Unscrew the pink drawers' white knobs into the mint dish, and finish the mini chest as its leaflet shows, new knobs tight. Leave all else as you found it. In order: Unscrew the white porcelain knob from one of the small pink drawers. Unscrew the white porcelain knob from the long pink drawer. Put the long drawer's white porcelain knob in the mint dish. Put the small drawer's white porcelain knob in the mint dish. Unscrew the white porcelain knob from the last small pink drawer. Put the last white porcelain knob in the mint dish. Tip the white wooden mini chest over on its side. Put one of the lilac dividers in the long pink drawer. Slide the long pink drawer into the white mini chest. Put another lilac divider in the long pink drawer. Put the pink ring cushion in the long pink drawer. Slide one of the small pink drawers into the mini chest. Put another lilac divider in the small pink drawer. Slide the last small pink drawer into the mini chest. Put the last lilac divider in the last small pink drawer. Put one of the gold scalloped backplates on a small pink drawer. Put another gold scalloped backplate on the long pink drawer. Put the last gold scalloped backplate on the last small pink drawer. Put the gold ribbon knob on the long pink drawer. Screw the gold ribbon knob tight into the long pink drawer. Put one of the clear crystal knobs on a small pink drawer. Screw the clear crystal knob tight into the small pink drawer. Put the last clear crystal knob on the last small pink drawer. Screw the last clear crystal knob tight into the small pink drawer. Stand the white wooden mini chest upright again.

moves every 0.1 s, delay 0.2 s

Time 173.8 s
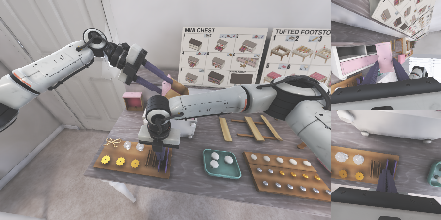C542 R496615304500600500599500487003e570537303 L502558348582557500557418500049e401541292 E500542

R500465500
R501464501499504501500
R501463502499508503500
R501462503500509504500
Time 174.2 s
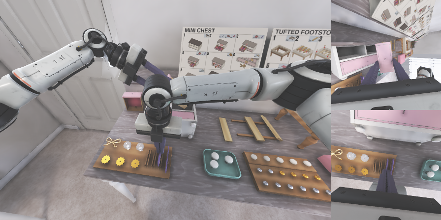C542 R495599304500600500599500486003e571529302 L502558348582557500557418500049e401541292 E500542

R502462504500509504500
R503463506499510504500
R504463508499510504500
R505464510499511504500
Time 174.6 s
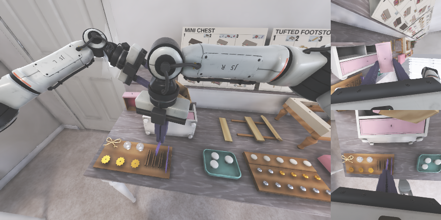C542 R496582306493600501596506472003e575522300 L502558348582557500557418500049e401541292 E500542

R507464512498511505500
R509466515498511505500
R510468517498512505500
R511469518498513505500e512488492
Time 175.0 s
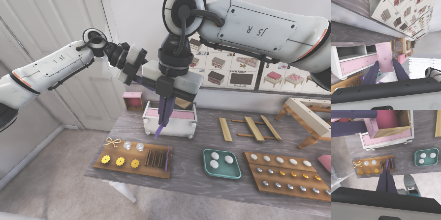C542 R499566311486599500589512456003e580516298 L502558348582557500557418500049e401541292 E500542

R512471520498514505500
R514474523497514506500
R516477525497514506500
R517479527497515506500
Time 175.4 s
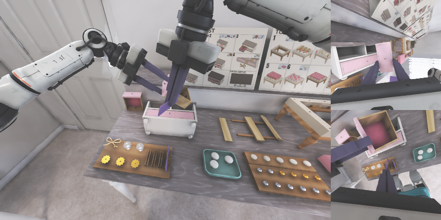C542 R504552319478598500577517438003e585511295 L502558348582557500557418500049e401541293 E500542

R517482528496515507500
R518486530495516507500
R519490530494517507500
R519494531494517508500
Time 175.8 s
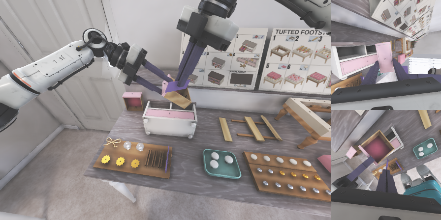C542 R512544332468595500558519421003e589511293 L502558348582557500557418500049e401541292 E500542

R519498532493519509500
R519504531490521510500
R516510528489523510500
R509517521489522510500
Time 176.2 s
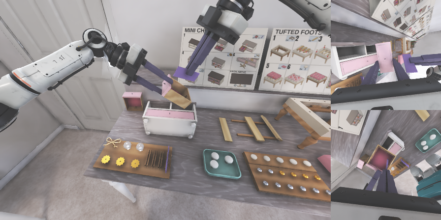C542 R520541346456590499531515406003e591514293 L502558348582557500557418500049e401541292 E500542

R501522513490518509500
R493523505494510505500
R489519501
R491511500
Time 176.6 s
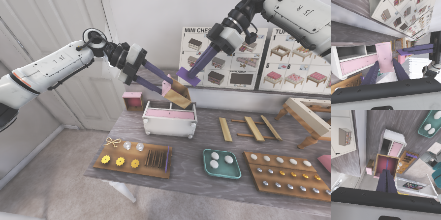C542 R523550354443582500501501400003e595521293 L502558348582557500557418500049e401541292 E500542

hold
hold
hold
R500500499
hold
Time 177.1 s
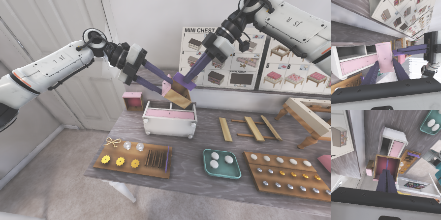C542 R520554354443582500500500400003e596524294 L502558348582557500557418500049e401541292 E500542

hold
hold
R499503499500501500508
R497507497
R497507498
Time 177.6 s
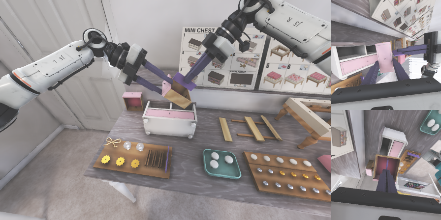C542 R520554353443582500500500400003e596524293 L502558348582557500557418500049e401541292 E500542

R498504500
R498501500
R497501500
R497502500e500497499
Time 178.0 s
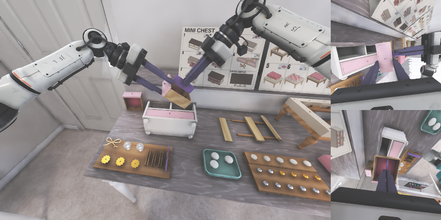C542 R519556353443582501499500400003e597525293 L502558348582557500557418500049e401541292 E500542

R497504500501500501500
R498504500501500503500
R499505500500500504500
R499504501500500503500
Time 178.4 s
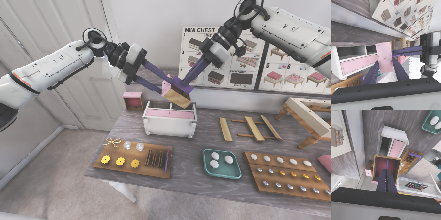C542 R517557353443582501499501400003e597525293 L502558348582557500557418500049e401541292 E500542

R498503500500500502500
R499501499
R500500498500500501500
R500500498
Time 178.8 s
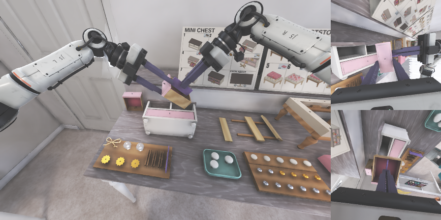C542 R517559353439579501499501400003e599527293 L502558348582558500558418500049e401540292 E500542

R499501498
R500500498499501500500
R500500498
R499501499500499500500
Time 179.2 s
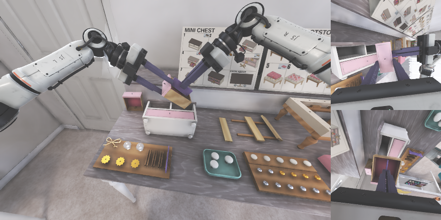C542 R517559352439579502499501400003e600528292 L502558348582557499557418500049e401541293 E500542

R498502501
R498502501500499499500
R499501501500499497500
R499501501500500497500
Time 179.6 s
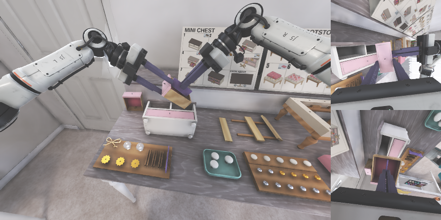C542 R516560352439579501500501400003e599528292 L502558348582557499557418500049e402541293 E500542

R499501501499502499500
hold
R500501501499502499500
R499501502498502499500
